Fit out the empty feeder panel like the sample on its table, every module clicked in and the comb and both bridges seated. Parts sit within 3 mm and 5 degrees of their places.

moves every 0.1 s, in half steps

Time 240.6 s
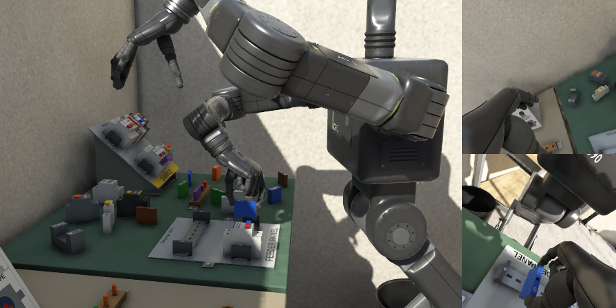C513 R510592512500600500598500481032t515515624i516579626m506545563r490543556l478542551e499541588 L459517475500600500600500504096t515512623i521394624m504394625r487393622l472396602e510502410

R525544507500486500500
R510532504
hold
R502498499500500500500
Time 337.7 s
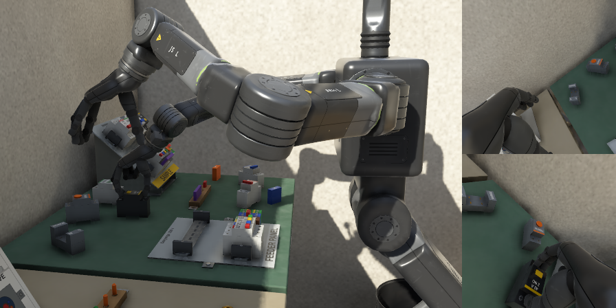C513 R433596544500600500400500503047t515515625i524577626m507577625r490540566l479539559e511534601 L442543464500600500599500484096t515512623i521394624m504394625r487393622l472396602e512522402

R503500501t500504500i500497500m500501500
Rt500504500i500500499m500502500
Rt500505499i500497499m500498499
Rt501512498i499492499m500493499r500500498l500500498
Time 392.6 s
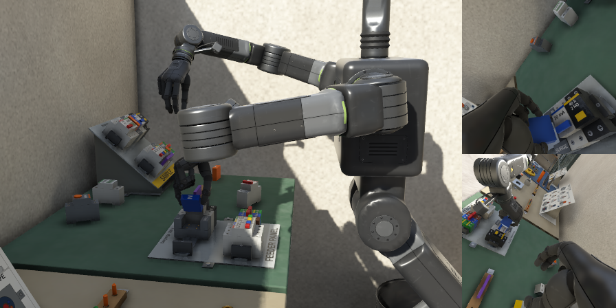C513 R461543577500600500466500406052t515513624i524580626m506580625r490540566l479539560e535509633 L475589507501594467600496493026t505483624i517430626m506455563r490457556l478458551e490535442

L500494504467500499500e483450568
L502494504467500499500e488454564
L502494504467498499500e491458567
L502496504471498497500e496460562
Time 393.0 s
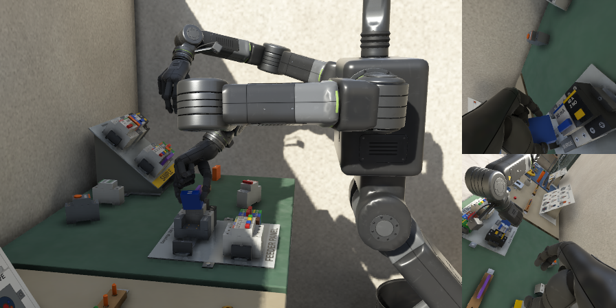C513 R461543577500600500466500406052t515513624i524580626m506580625r490540566l479539560e535509633 L475588508503584445600494495026t505483624i517430626m506455563r490457556l478458551e487526456

L501498502475498498500e499464555
L500496500485500500500
hold
L501498497500500500500
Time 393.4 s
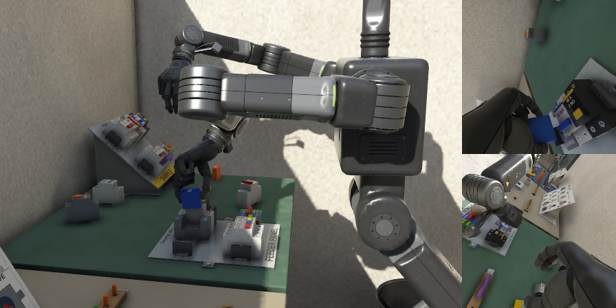C513 R461543577500600500466500406052t515513624i524580626m506580625r490540566l479539560e535509633 L475587508503578438600493496026t505483624i517430626m506455563r490457556l478458551e487521463

hold
hold
hold
L503498501500506496500e501484508
L502498504498512490500e502468506
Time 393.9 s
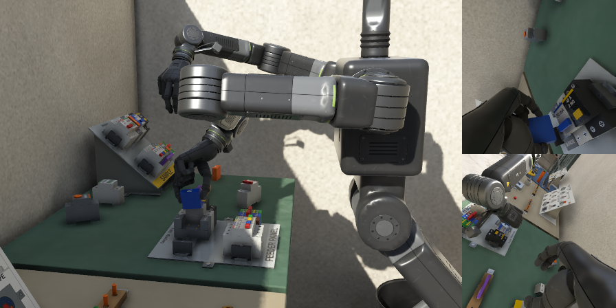C513 R461543577500600500466500406052t515513624i524580626m506580625r490540566l479539560e535509633 L475587508504578438600491495026t505483624i517430626m506455563r490457556l478458551e487520463

L502498506495514489500
L502498504495514489500
L503500501
hold
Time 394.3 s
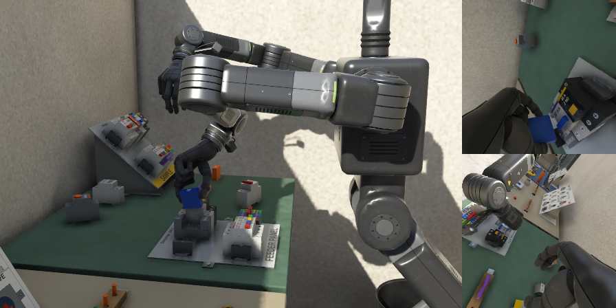C513 R461543577500600500466500406052t515513624i524580626m506580625r490540566l479539560e535508633 L475587509504576435598484487026t505483624i517430626m506455563r490457556l478458551e487517464

hold
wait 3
L502498495
hold
L501500497
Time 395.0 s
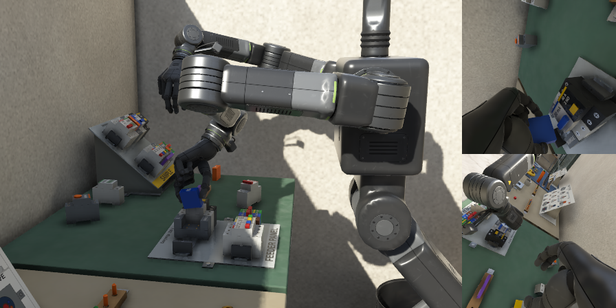C513 R461543577500600500466500406052t515513624i524580626m506580625r490540566l479539560e535508633 L475587509504576435598484487026t505483624i517430626m506455563r490457556l478458551e487517464

hold
L502498499
Lt503482497i501519494m500500501l500500501
L502500499499502498500t505470493i503530488r500501501
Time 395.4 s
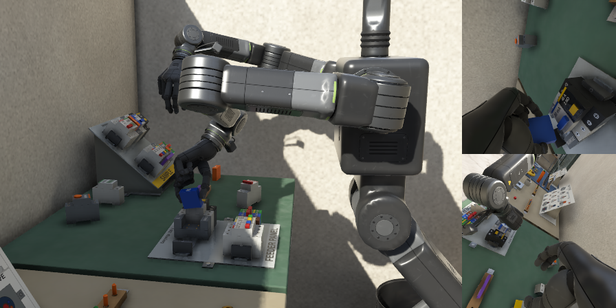C513 R461543577500600500466500406052t515513624i524580626m506580625r490540566l479539560e535508633 L475587509504576435598484487026t505483623i517430625m506455563r490457556l478458551e487517464

L502506499t507460488i505538482r500500501
L502518499t508460488
L501526497t512460488i503536483r500500499
L502526499m500500499r500500499
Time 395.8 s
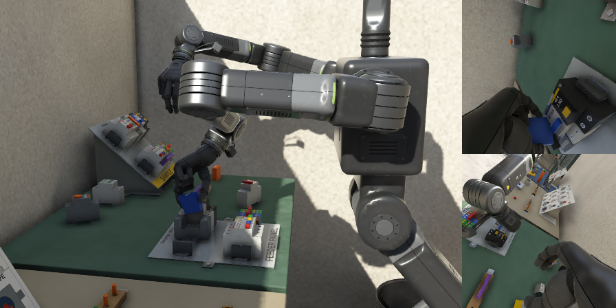C513 R461543577500600500466500406052t515513624i524580626m506580625r490540566l479539560e535508633 L475592509504576435598483486024t499482622i517432625m506455563r490457556l478458552e487519465

L502522499i505536483l501500499
L498512501
L496502502501500502500e500496504
L498500501502500510500t515460488e500494504
